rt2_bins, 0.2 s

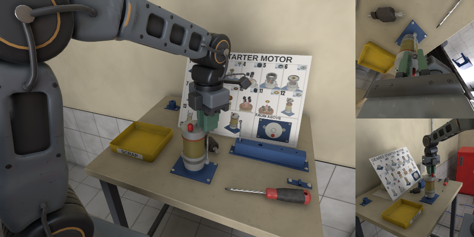R 406 -185 168, 0 0 -100, -65 -76 0, 16. Base. Camera -63 -289 471, 80 32 -51, 34 -94 -6

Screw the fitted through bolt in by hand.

0 128 128 128 128 128 128 255 128 128 128
